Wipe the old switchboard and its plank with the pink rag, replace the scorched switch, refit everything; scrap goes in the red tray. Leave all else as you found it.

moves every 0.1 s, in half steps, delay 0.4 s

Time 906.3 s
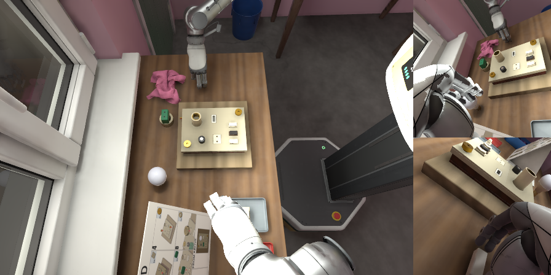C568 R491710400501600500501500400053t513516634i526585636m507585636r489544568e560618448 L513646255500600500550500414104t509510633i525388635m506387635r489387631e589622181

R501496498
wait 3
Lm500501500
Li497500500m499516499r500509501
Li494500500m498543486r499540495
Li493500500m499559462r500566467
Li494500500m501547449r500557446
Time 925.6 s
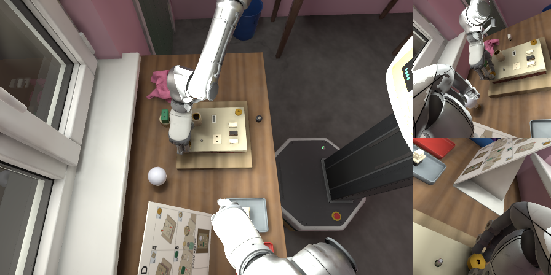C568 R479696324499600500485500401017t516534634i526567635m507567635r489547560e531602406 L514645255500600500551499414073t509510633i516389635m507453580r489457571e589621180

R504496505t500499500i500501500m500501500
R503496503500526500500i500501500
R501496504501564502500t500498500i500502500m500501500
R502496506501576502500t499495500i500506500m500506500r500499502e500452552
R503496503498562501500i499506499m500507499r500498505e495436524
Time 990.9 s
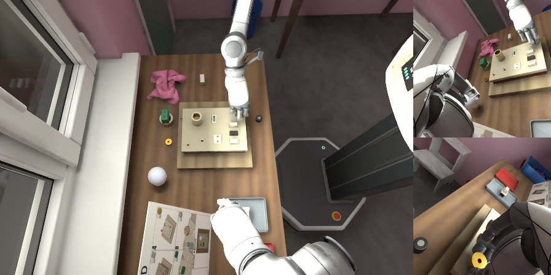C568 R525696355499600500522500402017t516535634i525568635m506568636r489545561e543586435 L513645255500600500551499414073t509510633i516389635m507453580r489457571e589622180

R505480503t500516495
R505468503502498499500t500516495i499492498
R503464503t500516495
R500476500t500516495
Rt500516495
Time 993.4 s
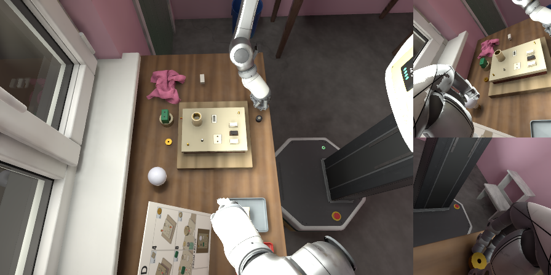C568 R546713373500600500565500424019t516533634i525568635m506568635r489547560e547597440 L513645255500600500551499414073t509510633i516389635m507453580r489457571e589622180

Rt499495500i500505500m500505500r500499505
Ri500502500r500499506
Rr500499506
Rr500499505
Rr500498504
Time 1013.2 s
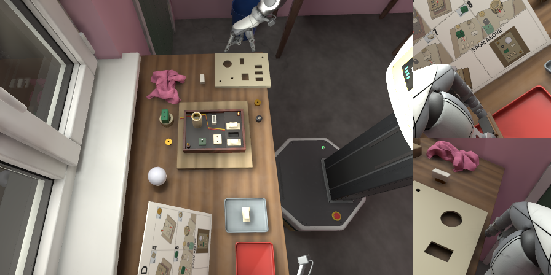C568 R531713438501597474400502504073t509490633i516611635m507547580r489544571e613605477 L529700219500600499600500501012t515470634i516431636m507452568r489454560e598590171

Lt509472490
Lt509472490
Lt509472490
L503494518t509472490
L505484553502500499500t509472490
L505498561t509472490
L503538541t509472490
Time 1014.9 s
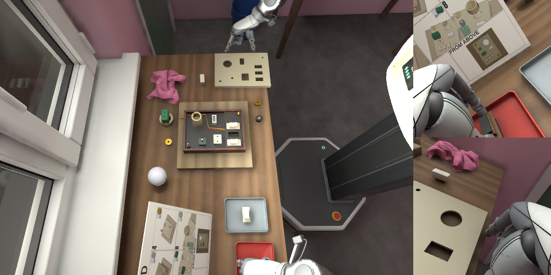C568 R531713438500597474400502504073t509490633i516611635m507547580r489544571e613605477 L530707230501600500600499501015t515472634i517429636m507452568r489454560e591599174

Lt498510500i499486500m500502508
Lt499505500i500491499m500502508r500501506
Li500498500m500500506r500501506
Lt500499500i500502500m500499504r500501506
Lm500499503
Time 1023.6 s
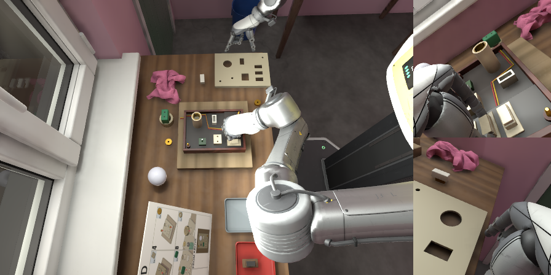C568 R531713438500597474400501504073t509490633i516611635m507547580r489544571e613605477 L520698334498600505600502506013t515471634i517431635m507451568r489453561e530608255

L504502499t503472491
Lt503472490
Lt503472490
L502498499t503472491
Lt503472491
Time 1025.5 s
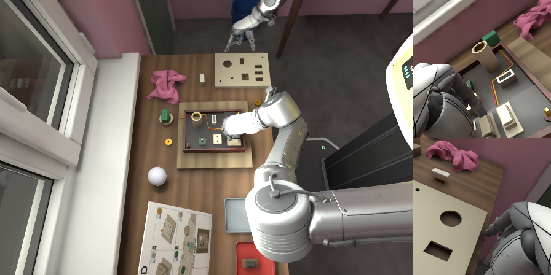C568 R531713438501597474400502504073t509490633i516611635m507547580r489544571e613605477 L520698334499600504600501506018t515474634i517428636m507451568r489453561e530608255

Lm499501506
L504476501t499507501i500497500r500501503
L507442508t498511501i500493500m500500502
L510446535502500499500t498512500i500490500e491470528
L516480568506500498500t499510500i500489500e497500561
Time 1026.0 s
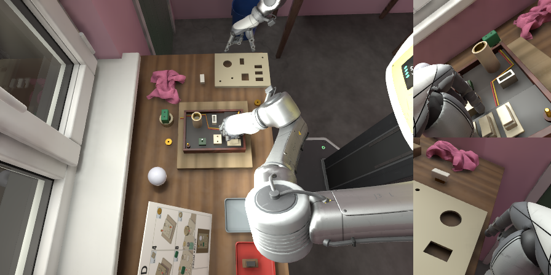C568 R531713438501597474400502504073t509490633i516611635m507547580r489544571e613605477 L520698334499600504600501506027t514478634i517419636m507452577r489456569e530608255

L520508590506500500500t499509500i500489500e504528578
L522516596506500500500t499509500i500489500e510536585
L523518593508500500500t499510500i500489500e513534582
L524518591511500501500t499511499i500489499e518536576
L524518591513500500500t498510499i500490499e523538571
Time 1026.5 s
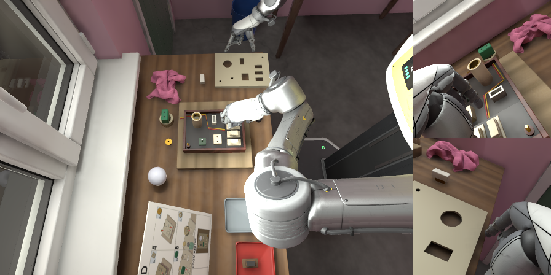C568 R531713438500597474400502504073t509490633i516611635m507547580r489544571e613605477 L522690345499600507600500506046t512492634i517407636m506453580r489457571e529605261

L522518591516498499500t499507499e525538566
L522518591519498501500e529540563
L522520591519500501500e538560553
L518514568515500502500e535558536
Le519536509
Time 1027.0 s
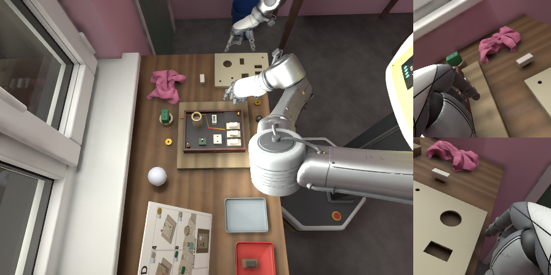C568 R531713438500597474400502504073t509490633i516611635m507547580r489544571e613605477 L528696371500599515600499507071t509508633i516389635m506453580r489457571e533614282

L502498501
hold
hold
hold
hold
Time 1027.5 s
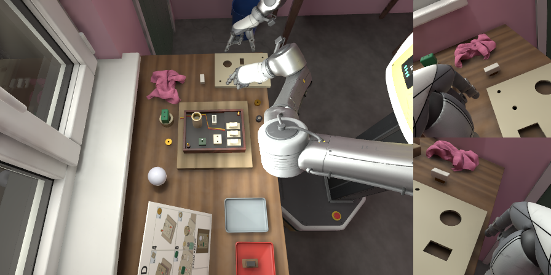C568 R531713438500597474400502504073t509490633i516611635m507547580r489544571e613605477 L532700388500597526600498508074t509510633i516388634m506453580r489457571e541626293

hold
hold
L506538498500502500500e523550493
L508572500500506500500e547590489
R505498490500502500500 L508568506500504500500e545574497
R511500482500504500500 L506542513
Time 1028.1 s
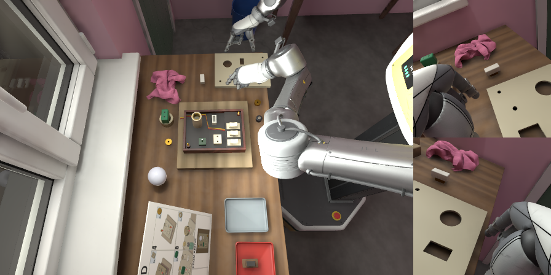C568 R531713438501597474400502504073t509490633i516611635m507547580r489544571e613605477 L531699388499597526600499508074t509510633i516388634m506453580r489457571e541626293

R510500485 L504520513
R505498488 L503504510
R501498489 L504500507
R501496489e498506499 L502498506
Re498506499
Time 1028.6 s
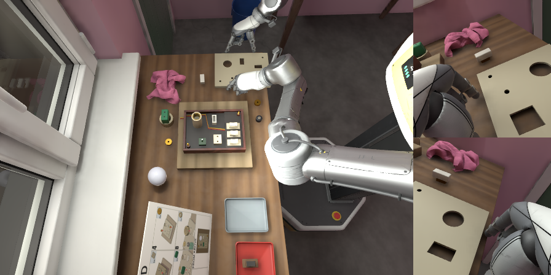C568 R532713436500597474400502506073t509490633i516611635m507547580r489544571e612604477 L532713390501597525600498505074t509510633i516388634m506453580r489457571e549640293

R504498491500502500500 L503498503
Ri502502499
Li502500500
R502494491i503503499 L503494503t500499500
R502472491 L503472503
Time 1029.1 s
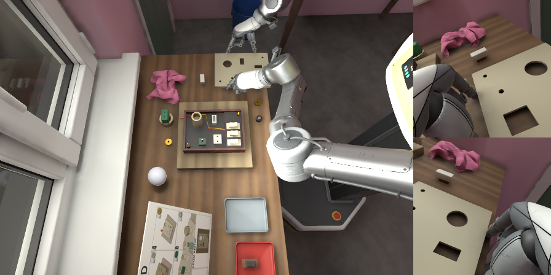C568 R532713435500597474400502506073t509489633i515611634m507547580r489544571e611603476 L532713391500597525600498505075t509511633i515388634m506453580r489457571e550640294

R502446491t500502501 L503446503e484476503
R504430491i503505499 L503426503t500498501i503499500e478466504
R503422489 L503420503e480464502
R499420484i503505499 L501420498e479464498
R495422474 L499422490i503501501
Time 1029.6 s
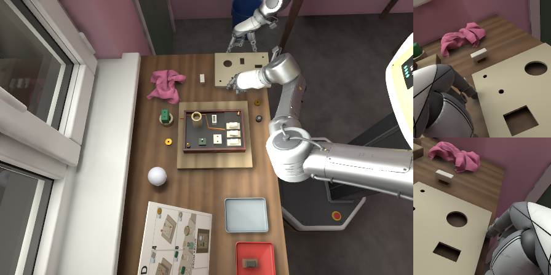C568 R532711435500597475400501506073t509489633i515610635m507547580r489544571e611601477 L532712391500597525600498505075t509511633i515388634m506453580r489457571e549640294

R487432456 L490430472t500498500i503503501
R480444437 L482442451i503505501
R474460418 L474460433t500499500i503506502e473476437
R469474409 L471476423i503506502e477478428
R466484406 L471486421i503508503e482484424
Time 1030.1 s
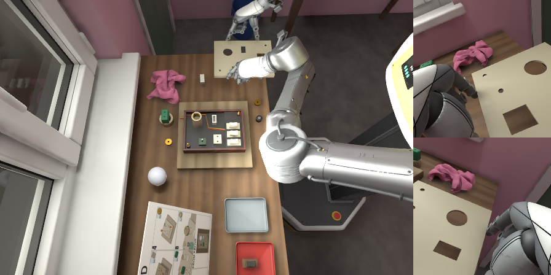C568 R532692433500597475400501506073t509490633i516613634m507547580r489544571e611582477 L532692390500597526600499505074t509510633i516387634m506453580r489457571e542631291

R466490406500498500500i502501500 L469490422i503509502e488486422
R468490405 L470490419i504509503e492486421
R468490403 L470490419t501496501i504509503e496484420
R468490403 L470492417i504509503e499484419
R468490403i502500500 L470490419t501494501i504510502e502480420
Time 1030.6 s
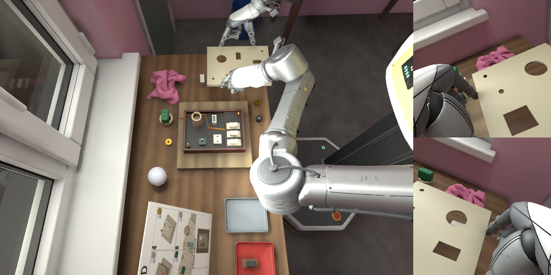C568 R524683415500597475400502506074t509490633i517613634m507547580r489544571e600580475 L524683371500597526600499505074t509511632i516389634m506453580r489457571e536625272

R468490403 L470490419502498499500t501495501i504509502e506480421
R466490404 L470490419i504507502e511478422
R466490404t500502500 L470490419e514476425
R468490403499500502500i503500500 L470492419i503505501e517476429
R468492405t500503500 L471494421
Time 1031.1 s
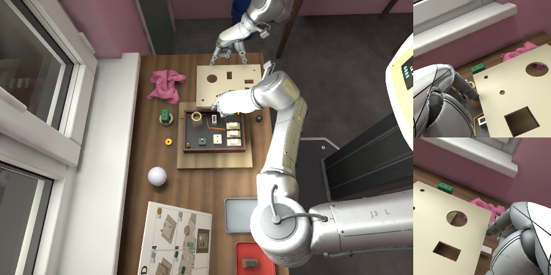C568 R515681392501597475400502505075t509489633i516613634m507547580r489544571e581587468 L515682348500597526600499506071t509510632i516394636m506453580r489457571e535620248

R470496411499498502500 L474498426i503504501
R480512431t500504501 L482514447
R489524453i504500501 L490526472
R495518474t501504501i504499501 L498520492500500500500
R500504487i504497501
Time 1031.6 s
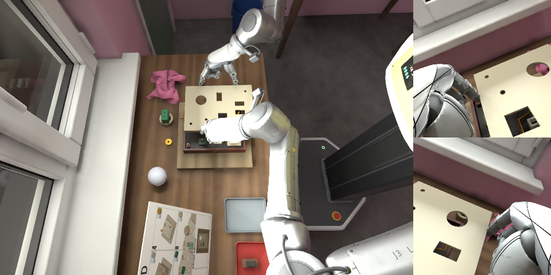C568 R505680369501597475400502505075t509489632i516612634m507547580r489544571e561593455 L505680325500597526600499507070t509510632i517395636m506453580r489457571e540614227

Ri504496501
Ri504495502
Ri504494502 Li503504501
Ri504492503 L504498505
Ri504491503
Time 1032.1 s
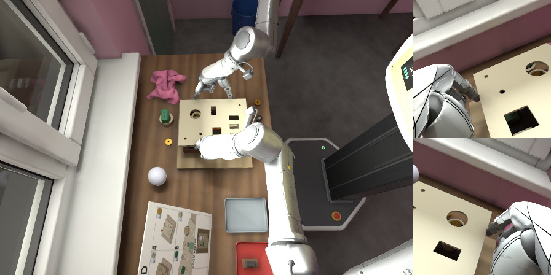C568 R502684360501597475400502504074t509490632i516613634m507547580r489544571e555599448 L502685316500597525600499507069t509509633i517394636m506453580r489457571e543616220

Ri504490503
Ri504490503
Ri504490503
Ri504490503
hold
hold
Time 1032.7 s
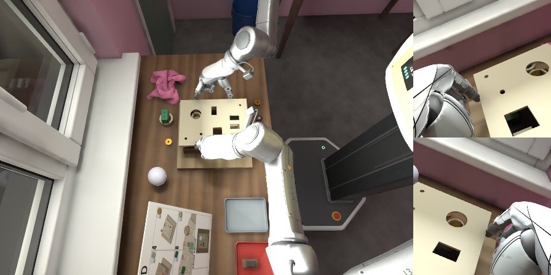C568 R502684360500597475400502505072t509490632i516609635m507547580r489544571e555599448 L502685316500597525600499507070t509509632i517395636m506453580r489457571e543616219

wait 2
Ri504493502
Ri504494501
hold
Ri504495501
hold
Ri504494502
Ri504493502
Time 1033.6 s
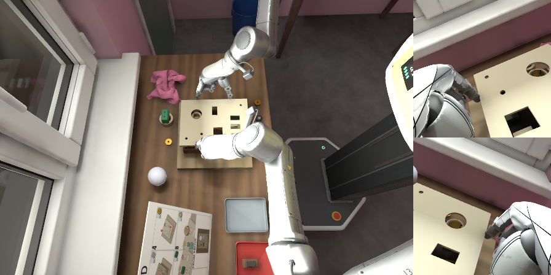C568 R502684361500597475400501505071t509490632i516607636m507547580r489544571e555599448 L502685316500597525600498507070t509510632i517395636m506453580r489457571e543616219

Ri504492502
Ri504491502
hold
Ri504491502
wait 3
Li502502501
hold
hold
Li503502500
Ri504492502 Li503501500
Li503500500
hold
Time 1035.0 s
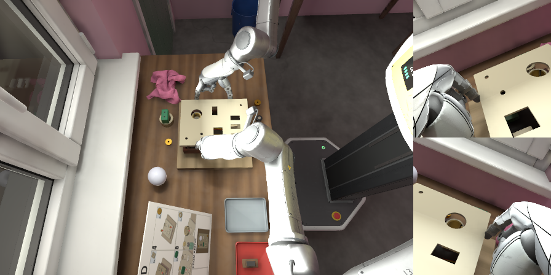C568 R502684361500597475400501505070t509490632i516606636m507547580r489544571e555599448 L502685316500597525600498507070t509510632i516395636m506453580r489457571e543616219

hold
R504506491 L502502508501500502500e495500510
R502518491497496503500 L502512508499498502500i503501501
R502526491 L502522508i503502501
R504530491 L502530508
R505534490e497528490 L504534507i503501500
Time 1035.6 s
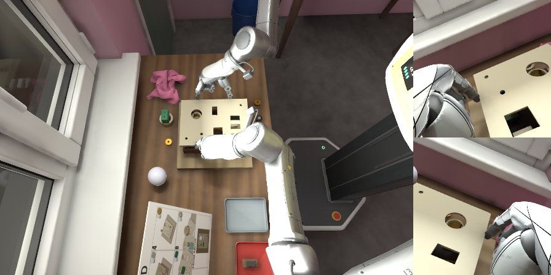C568 R502684361500597475400501505070t509490632i516606636m507547580r489544571e555599448 L502685316500597525600498507070t509510632i516395636m506453580r489457571e543616219

R505532490e494524487 L504532505502500501500
R505518490 L504518505i503500500
R504504491
Li503501501
hold
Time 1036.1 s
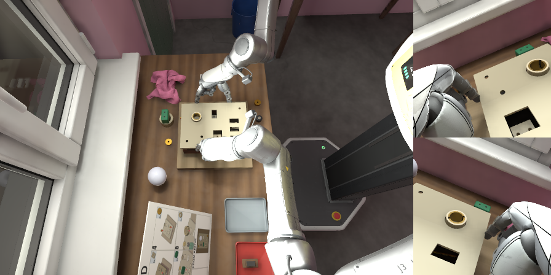C568 R501693361499597474400500505070t509490632i516606636m507547580r489544571e555606447 L502693317499597524600499508070t509510632i516395636m506453580r489457571e545621221

Li503502501
Ri505493502
hold
Li503501500
R505496488
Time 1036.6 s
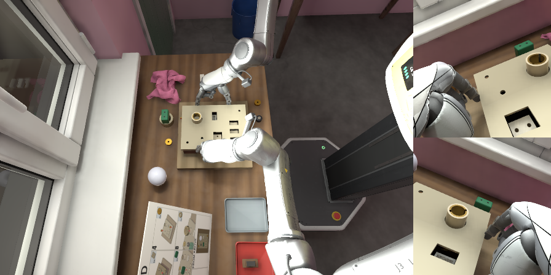C568 R501695361499597474400500505069t509491632i516605636m507547580r489544571e555607447 L502694316498597525600500508070t509510632i517395636m506453580r489457571e545622221

Li503500500
Ri504492502 Li502500500
L502496508i502501501
hold
Ri504493502 Li503502501
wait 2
Ri503493501 Li503501500
Ri503494501
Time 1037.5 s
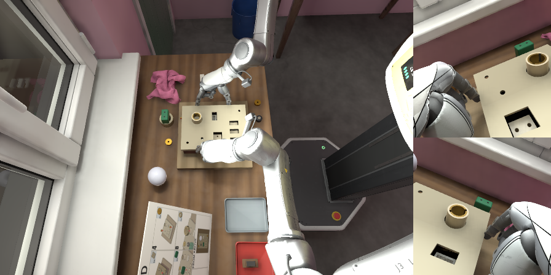C568 R501695361499597474400500505069t509491633i517605636m507547580r489544571e555607447 L502695316498597524600500508070t509510632i516395636m506453580r489457571e545622221

Ri503495501
hold
Li503502501
hold
Ri504494502 Li503503501
Ri504493502
Li503504501
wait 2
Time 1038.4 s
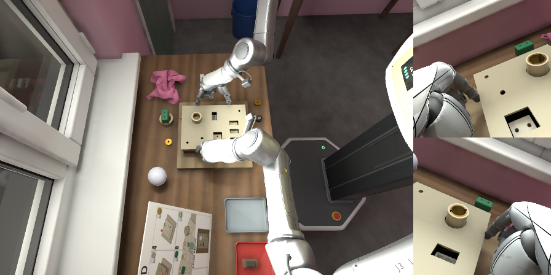C568 R501695361499597474400500505069t509491633i516606636m507547580r489544571e555607447 L502695316498597525600500508070t509510632i517396636m506453580r489457571e545622221

Ri504494501 Li503504501
hold
Ri504495501
Li503504501
Ri504494502
Ri504493502 Li503505501
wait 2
Ri504493502
Li503505502
R504498491 L504498507
R503502489 L504506507
R501506489500496500500 L504512507504500501500i503504501
R501510489i504494501 L504514507i503503500
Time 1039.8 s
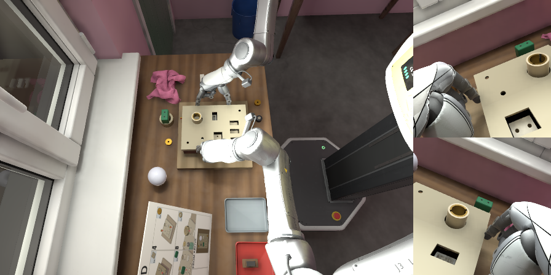C568 R501695361499597474400500505069t509491633i516605636m507547580r489544571e555607447 L502695316498597524600500508070t509511632i517397636m506453580r489457571e545622222

R503514489i504495501 L502514508i503502500
R505516490 L504514507i503501500e497506511
R506512492i504496501 L504510505
R503506497 L504506499
R503496503 L504498493500500500500
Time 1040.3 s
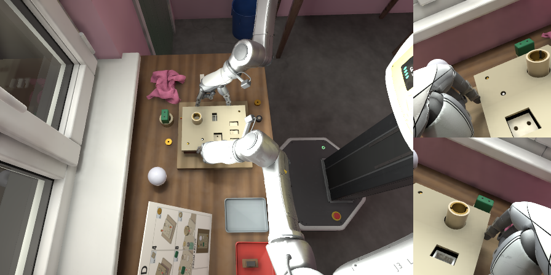C568 R501697361499597475400500504069t509491632i517604636m507547580r489544571e555608446 L502697316498597526600500508069t509510632i516398637m506453580r489457571e546624221

R503478512i503495501 L504480484
R503460516t500498500i502496501 L503460482t500501500
R503446512t499496500i498504500e502456514 L502446485t500503500i499495499
R504446505i497510498e495454506 L502448493t499504500i497491498
R501468502i497510497 L501468498i497491498
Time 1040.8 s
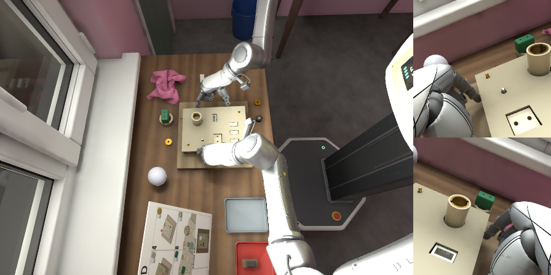C568 R501699362499597475400500504066t509493633i519604636m507547580r489544571e556610447 L502700316498597526600500508066t509507633i518397636m506453580r489457571e546625221

R499490498500500500500i498507498
Li499498499
R502498499 Li500499500
hold
hold
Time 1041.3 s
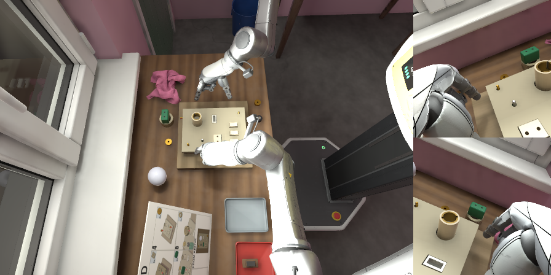C568 R501688364499597474400500503072t509490633i517609635m507547580r489544571e557601450 L503689313498597526600500508073t509510633i517390635m506453580r489457571e546618217

R504498501
L502498499
hold
hold
hold
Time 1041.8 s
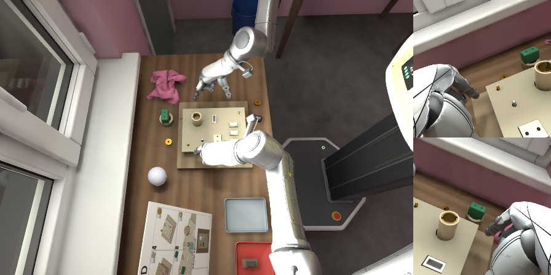C568 R501688364499597474400500503074t509490633i517612634m507547580r489544571e557601450 L503689313498597526600500508074t509510633i516388634m506453580r489457571e546618217

R502498499
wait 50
Ri501500500m500500503
Ri504500500m499504521
Ri507500501m498520543
Ri507501501m499551549
Ri505500500m501555533
Rm502545512
Rm502523501
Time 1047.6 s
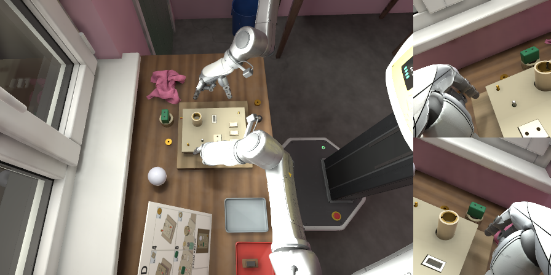C568 R502689364499597474400500503073t509490633i518612634m507547586r489544571e557601451 L503689313498597526600500508074t509510633i516388634m506453580r489457571e546618217

hold
hold
Rm500501500
hold
hold
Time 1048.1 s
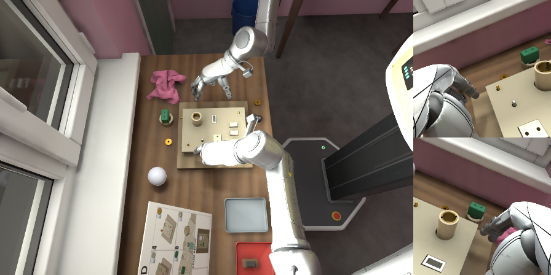C568 R501689364499597474400500503102t509490633i525608636m507609635r489544571e557601451 L503689313498597526600500508074t509510633i516388634m506453580r489457571e546618217

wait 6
R467492472507470502500t501504501i501503499m500498500 L508476471496516501500e506464469
R431486443513440502500t501507501i501500499m500494500 L513456444494530502500e516430439
R419482428516430504500t502510501i501497499m500491500 L511448430492536502500
R419480428514430504500t502511500i500494499m500490500 L510448428492538500500
R420478432512432507500t502510500m500489500 L513448432492538500500
R421478435510438507500t502509500i500495499m500489500 L516446433492538500500
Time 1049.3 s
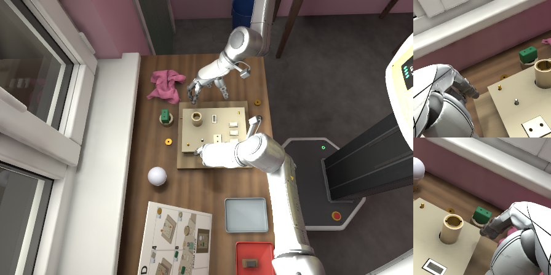C568 R497688361502597477401499488101t509492634i525607636m507612635r489544571e555599449 L504685309499597524600501500074t509510633i516388634m506453580r489457571e546615215

R419480436509442510500t502509500i500493500m500489500 L514446433492538500500e538406451
R421484437507444510500t502510500i500490500m500489500 L514446433492538500500
R429508443507446510500t502510500i500489500m500489500e463510357 L514446433492538502500
R445538454505450511500t502510500i500489500m500489500e475570393 L514448433493536504500
R471570473504460507500t501509500i500490500m500489500e492612438 L515448435493536504500
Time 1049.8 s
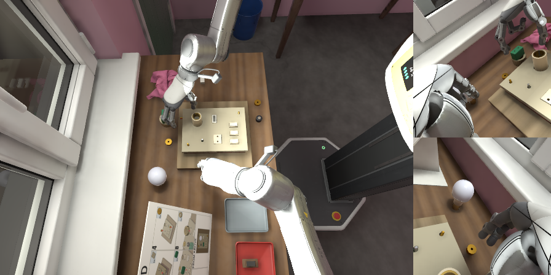C568 R475684343507599493427500432074t511507634i526599636m507595635r489544571e536582422 L507672291505599515594501466074t509510633i516388634m506453580r489457571e555594197

R494586493502474506500t501509500i500489500m500495500e502624472 L515446437493538504500
R506560505501488504500t500502500i500494500m500495500e506586492 L515446437493538504500
R506520507499496502500t500502500i500494500e503538497 L515446437493536504500e534392515
Ri500498500m500498500e501514496 L513454444495532504500e522402527
Rt500507499i500495499m500496499r500500498 L509462454495526504500e510414535
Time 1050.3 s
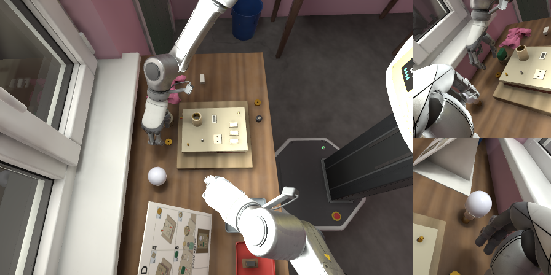C568 R460694331501600500464501407042t514522634i526583636m507579635r489544571e527588391 L510659272504600507577501436074t509510633i516388634m506453580r489457571e568570187

Rt500502500i500499500m500499500r500499500 L507466460493522504500e512446519
Rm500501500r500500501 L508476477494514502500e508480506
Rm500501500r500500501 Le499496502
Rm500501500 L502496501498502499500
R502498501 L503498503
